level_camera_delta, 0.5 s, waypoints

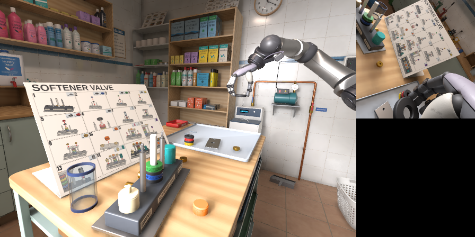R 234 28 665, 0 100 0, -100 0 7, 38, tips 11 10 104, 17 61 105, 4 61 106, -11 55 102. Base. Camera 271, 0 19 98, 100 -3 0

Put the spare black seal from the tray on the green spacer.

R500500500500500500486t500505500i501498500m500497499r500500500 B562650462
